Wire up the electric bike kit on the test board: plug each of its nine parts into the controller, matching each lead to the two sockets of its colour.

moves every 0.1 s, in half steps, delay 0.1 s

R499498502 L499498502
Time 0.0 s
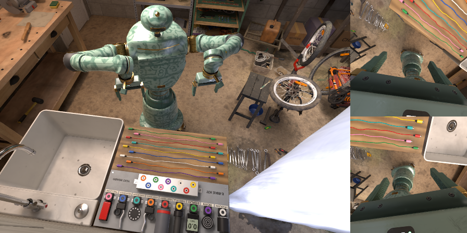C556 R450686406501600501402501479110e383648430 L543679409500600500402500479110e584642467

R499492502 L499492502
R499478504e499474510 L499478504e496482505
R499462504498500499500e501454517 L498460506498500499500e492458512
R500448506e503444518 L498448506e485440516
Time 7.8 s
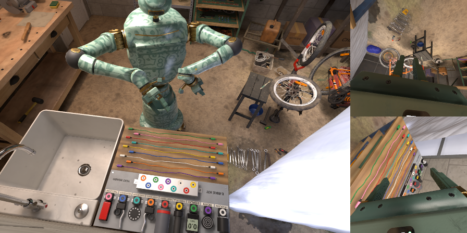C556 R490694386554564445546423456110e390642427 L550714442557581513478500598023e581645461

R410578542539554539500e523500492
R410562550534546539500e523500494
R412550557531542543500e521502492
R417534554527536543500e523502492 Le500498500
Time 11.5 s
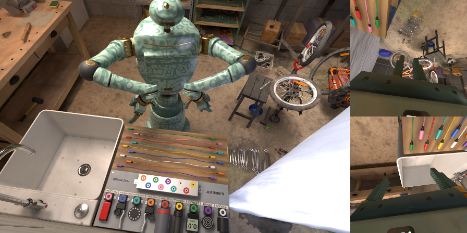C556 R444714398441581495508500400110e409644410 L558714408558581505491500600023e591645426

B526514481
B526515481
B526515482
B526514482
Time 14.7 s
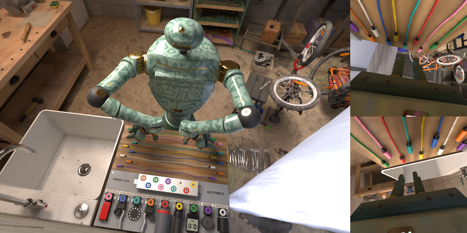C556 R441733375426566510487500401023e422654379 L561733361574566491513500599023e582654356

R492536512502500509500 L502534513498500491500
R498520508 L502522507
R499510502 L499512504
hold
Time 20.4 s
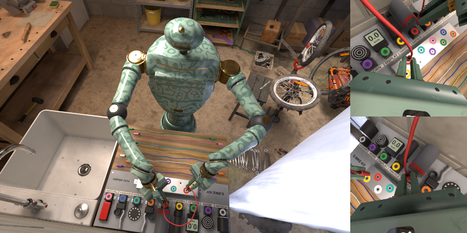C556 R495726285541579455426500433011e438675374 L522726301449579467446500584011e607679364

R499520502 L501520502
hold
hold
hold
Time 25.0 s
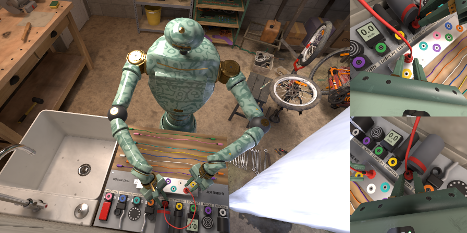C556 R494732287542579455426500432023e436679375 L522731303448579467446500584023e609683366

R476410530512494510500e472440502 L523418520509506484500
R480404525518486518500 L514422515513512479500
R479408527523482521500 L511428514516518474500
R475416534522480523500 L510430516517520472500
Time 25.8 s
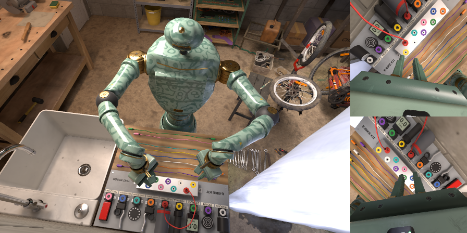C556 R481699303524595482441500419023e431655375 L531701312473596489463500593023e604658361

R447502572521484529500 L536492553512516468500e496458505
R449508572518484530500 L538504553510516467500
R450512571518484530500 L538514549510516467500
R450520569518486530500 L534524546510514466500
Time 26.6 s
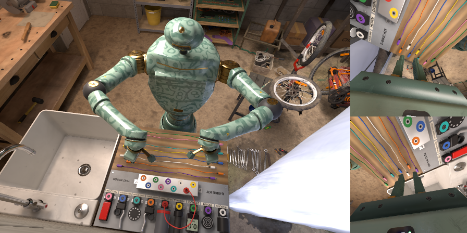C556 R459704333480598507462499408023e420647382 L547705332521598503486500599023e601646362

R458538558513486533500 L525540535504514466500
R458540558513488533500 L525542535502512465500
R460542557511488533500 L523542534501512467500
R460542557511486534500 L523542534501512467500
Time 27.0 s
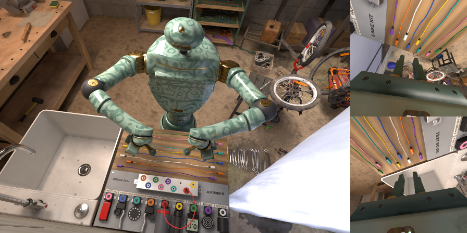C556 R449714348453587513473500404023e418646383 L554715341549587501497500600023e592646359

R463542554509486534500 L522542532500512466500
R466546552508488536500 L519546527498512466500
R470554543507490533500 L515552521499512468500
R478568533507490527500 L510560516498512470500
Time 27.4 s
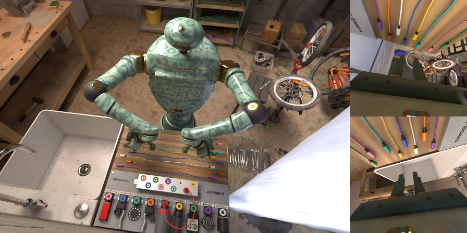C556 R441724359430570512483500402023e424649379 L558726347570571495507500600023e580650357

R486568519503492518500 L505560510498508479500e452550492
R495558509500496508500 L502552507498504491500e476550495
R501542504 L501540502e492540498
R502522501500500500500 L499524502500500500500e502524499
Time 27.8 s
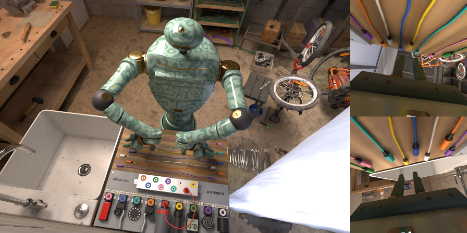C556 R438737363422562510487500401023e427657376 L559737349578561491512500599023e574658356

R500510500 L499510502e500512500
R500504500
L500500500
hold
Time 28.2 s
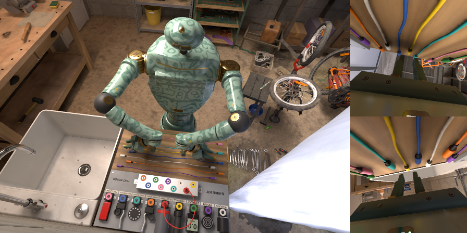C556 R438741363422562510487500401023e428660376 L559740349578561491512500599023e573662355

hold
hold
R493508502 L506508500
R487518502 L513518500500502500500
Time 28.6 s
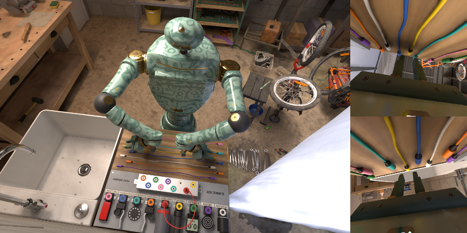C556 R437741363422562510487500401023e427661376 L560741349578562491512500599023e574662355

R489520503 L513520500
R493518502 L507516498
R498514501 L504512499
R499508502 L502508501
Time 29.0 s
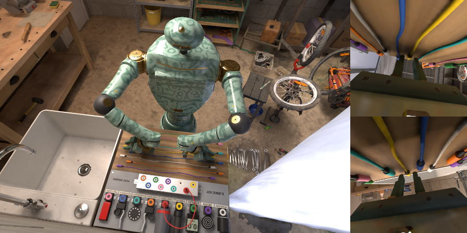C556 R436745363422562510487500401023e426664377 L562745348578561490513500599023e575665355

R500502500
R500500500 L499500502
hold
R499500502500500500477 L499500502499500502477
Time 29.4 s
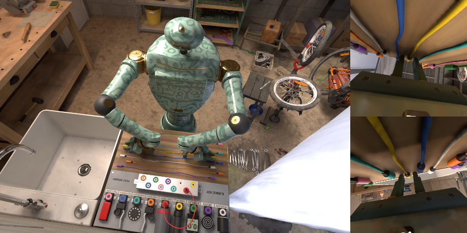C556 R436746363422562510487500401023e426665377 L562746348578561490513500599023e575666355

hold
L500498500500500500500
hold
R500494500 L500496500
R502474499499502496500 L499478502499498502500
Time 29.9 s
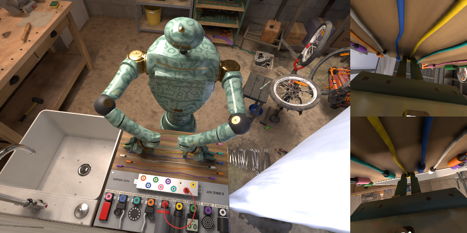C556 R435746363422562510487500401011e426665377 L562746348578562490513500599011e576666355

R507452498498504491500 L498458499500496506500
R511436493497510482500e466454517 L495444496502492515500
R514428488497514474500 L495436494502486521500
R513428485495516469500 L497440491501482523500
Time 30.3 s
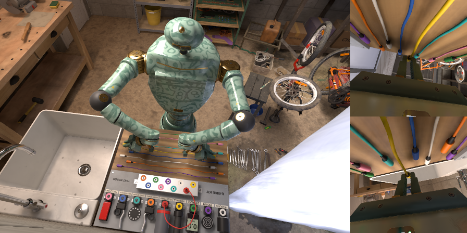C556 R437737362427568512483500401011e422657379 L561738348574567493510500600011e579659356

R515434484493518469500 L497448489501482525500
R518440476492520471500 L499454483500482527500e561482514
R520442468490522472500 L502456478498480527500
R524446461490522472500 L506462475497478524500
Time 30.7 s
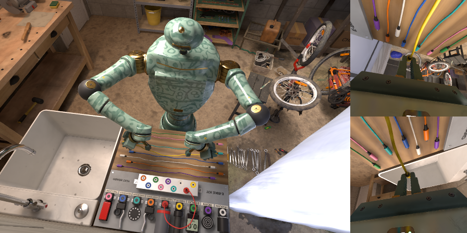C556 R440722358448584517470500405011e413648385 L560726345560580502496500600011e592651358

R526448456489524474500 L504464472498478522500
R528450450487526475500 L505464468496476522500
R529452446486526477500 L508466465494476521500
R530452440485528479500 L509468463494476521500
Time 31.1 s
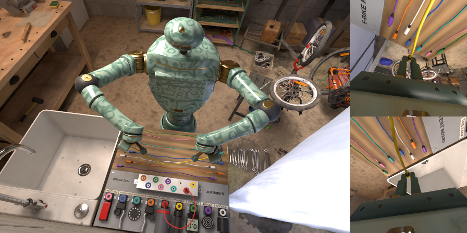C556 R446710348469594517453500412011e411644388 L561717338543590510478500598011e601648361

R532454436485528479500 L510468461494476521500
R534456435485528481500 L510470461492476519500
R535456433482530482500 L510472459490474518500
R537456432482530484500 L508472459490474518500
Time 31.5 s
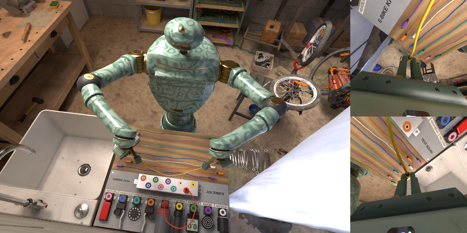C556 R453700333488599511435501424011e416641385 L563710329526596512460500592011e608647364

R542456429480528484500 L506472458488476519500
R546458428477526485500 L502472459486478519500
R553460428475526484500 L497472460485478521500
R566464426474522484500 L487472461483480522500
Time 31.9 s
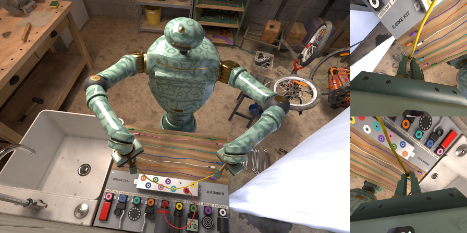C556 R464689316503600496418500442011e427639380 L564704319508600506442500581011e612647366

R578470427471516485500 L477476464481484521500
R590482437471508485500 L467480469481490521500
R600492444471500485500 L455482476479496523500
R605496448471494485500 L440486484478502525500
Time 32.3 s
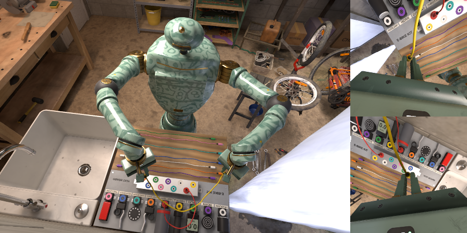C556 R479683302513597478413501451011e437640377 L559699311493600494434500575011e613648367

R605502450473492486500 L429492491478508525500
R600518453474494484500 L426498497480512523500
R590538458475496484500e541534489 L425506500480514523500
R564568469480496490500e524540490 L429522502480516525500
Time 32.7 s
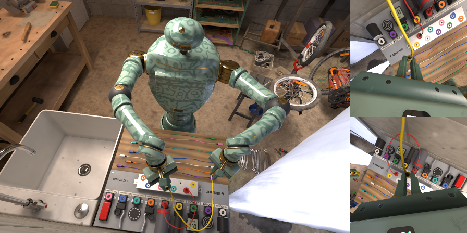C556 R501685291525589461415501448011e450645373 L545697309475595480437500578011e614652367

R540594479483496493500e505552489 L437538502482514526500
R520606487490498493500e494558492 L456562501485510523500
R511610493493498496500 L472582502489506517500
R507606496493498496500 L489588503492502514500
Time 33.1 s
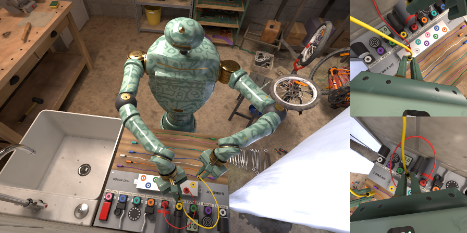C556 R511703285531582452415501447011e453656371 L531706309456585471445500584011e615662366

R507602498 L497586503493500510500
R502580499496500499500 L501570502494500507500
R502560501 L501554502
R500536500498500499500 L501530502
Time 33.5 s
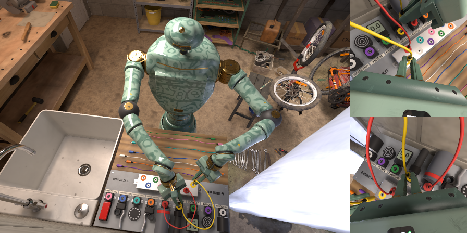C556 R512725284533579449416500446011e454669371 L530724309449579467446500584011e617674369

R499520502 L499516502
R501506502
L499502502
hold
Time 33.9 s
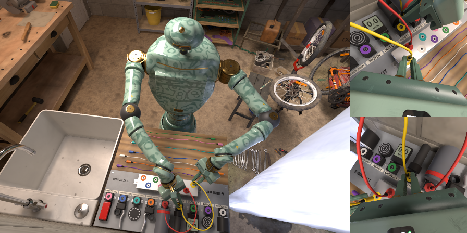C556 R512730284533579448416500446011e455672372 L530729309449579467446500584011e617677369

hold
hold
hold
hold
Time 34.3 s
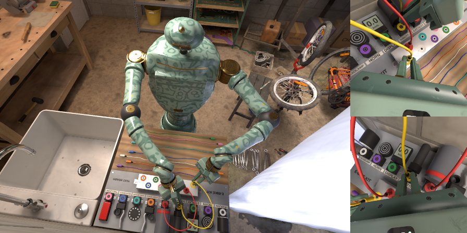C556 R512730284533579448416500446011e455672372 L530729309449579467446500584011e617677369

hold
hold
R500506500 L499504502
R502512501 L499510502
R502510501 L500512500
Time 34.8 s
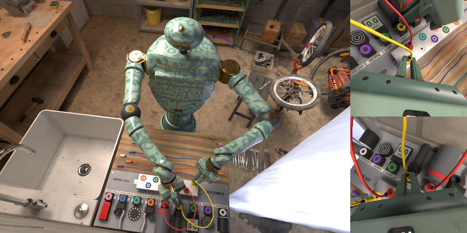C556 R512731284533579448416500446011e455673372 L530730309449579467446500584011e617677369

R500506500 L500508500
R499508502 L501508502
R499512502 L501512502
R500518500 L499520502
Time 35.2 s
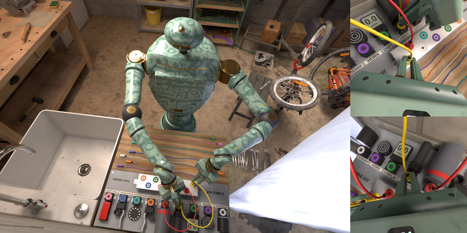C556 R512733284533579448416500446011e456674372 L530732309449579467446500584011e617678369

R500526500 L499526502
R499536502 L499534502
R500540500 L499542502502502499500
R500534500 L499538502
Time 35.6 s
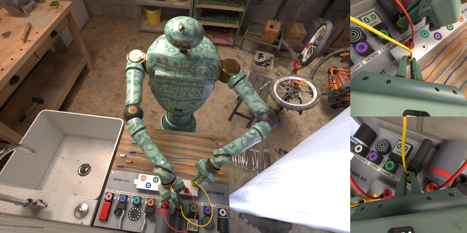C556 R512736284534577446415500447011e457677373 L530735309447577465445501584012e617681370

R500532500 L499532502
R500514500e503494497 L499516502
R499498502 L499498502
R499494502 L499494502
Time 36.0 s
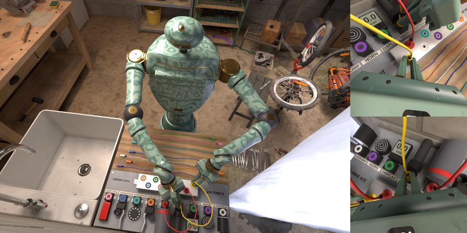C556 R512736284534577447415500447011e456676372 L530735309447577465446501584011e617681370

hold
R499494502
hold
hold
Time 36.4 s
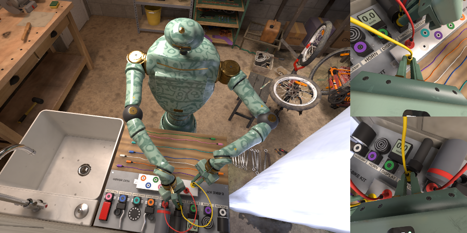C556 R512736284533579448416500446011e457675372 L530735309448579467446500584011e617680369

hold
hold
hold
R499494502498500499512 L501494502500500500512
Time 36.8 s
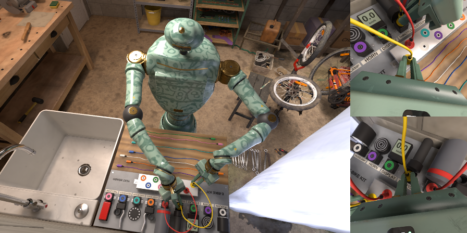C556 R512736284533579449416500446011e457675372 L530735309448579467446500584011e616680369

hold
hold
hold
hold
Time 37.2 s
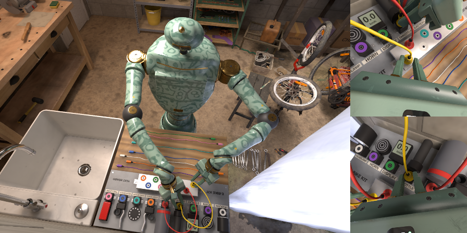C556 R512735284533579448416500446023e456675372 L530734309448579467446500584023e617680369

R495486511 L507488506
R487462523 L517468513
R481438530502500501500 L524446518501500498500
R480420532502498501500 L525432520504500495500
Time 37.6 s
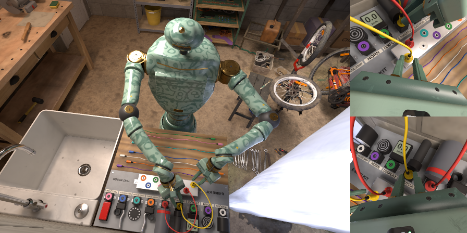C556 R511730286533579448416500446023e448668372 L532729311449579467446500584023e620676371

R481406528505492504500e457434504 L522426517510504488500e507446498
R485398521509486505500 L514428515514510481500e489440486
R489392516512482508500 L509432511514516475500
R489396516514478510500 L507438512514518475500
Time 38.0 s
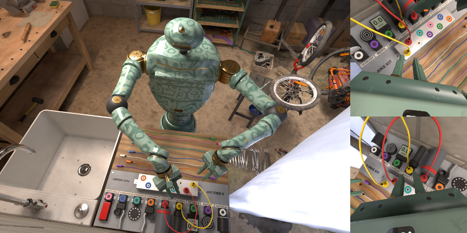C556 R507711291534581452419500442023e442658372 L537715314455585473449500586023e621667370

R485396521515478513500 L512442516514516475500
R480398532516478515500 L517446520512516474500
R469410549518478518500 L523454528512516474500
R454428563518480518500 L528466538512516474500
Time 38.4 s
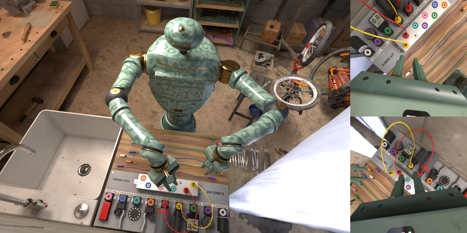C556 R503689296533588467429500429023e444647374 L539702317469594486461500592023e615656367

R442450576519480520500 L534480541511514472500
R434474587520480525500e453456526 L535492544509514471500
R436496589521480527500e453468526 L535502544509514471500
R436512587521482527500e456478522 L537510542509514471500
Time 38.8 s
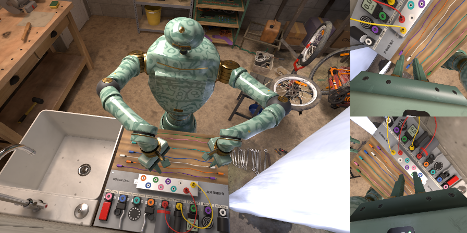C556 R492678312522596483441499419023e436637378 L546698325488599496471501596023e614649367

R439526584521482529500 L534516541509512471500
R443534579518482530500 L530522540509512471500
R447544574518484530500 L530526538507512471500
R450550569518484530500 L529530536505512470500
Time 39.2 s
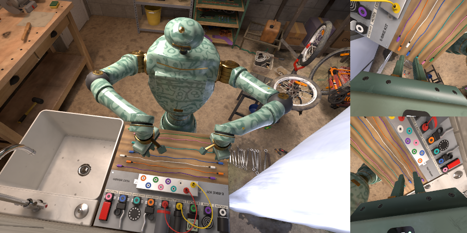C556 R478683330502600498452499412023e426634383 L554701334509600502481500598023e613645368

R454556563517484532500 L528532533505512470500
R458558558516486532500 L526532531505512470500
R461560555515486534500 L524534530504512472500
R461560553513486533500 L524536530502512471500
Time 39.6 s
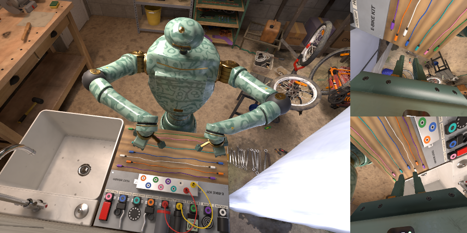C556 R468695344479597508463499407023e423634384 L560708341532595503490500600023e610644366

R464560552511486533500 L522538530501512469500
R464558550511486533500 L521536529501510469500
R464556550511488534500 L521536527500510471500
R465554548509488534500 L521538527500510471500
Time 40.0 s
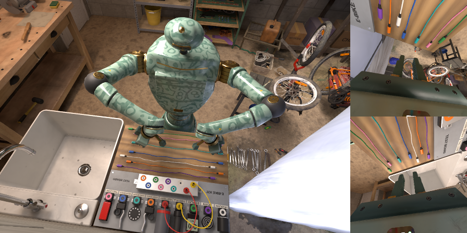C556 R459711356450586513475500403023e427637381 L566718349555583500500500600023e601644362

R468556545509488534500 L520540525500510471500
R470558543507488533500 L515542519498512470500
R475566536505488531500 L512550516498510472500
R482576526505492525500e543562473 L507558512497508476500
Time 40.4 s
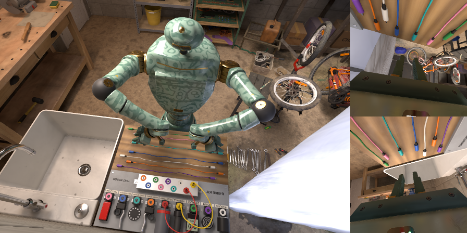C556 R452724366429569511484500401023e437643376 L570727353572569493509500600023e589649358

R489574516504496516500e527570479 L504556507498506485500
R496558505500498506500 L501546502
R501538502 L499532502
R501520502 L501518502
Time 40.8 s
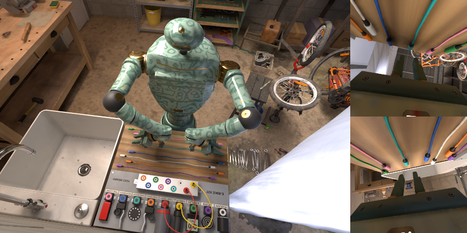C556 R450738369422561511487500401023e441654373 L571738354578561490512500599023e583657356

R499510502 L502508501
R500502500 L500502500
hold
hold
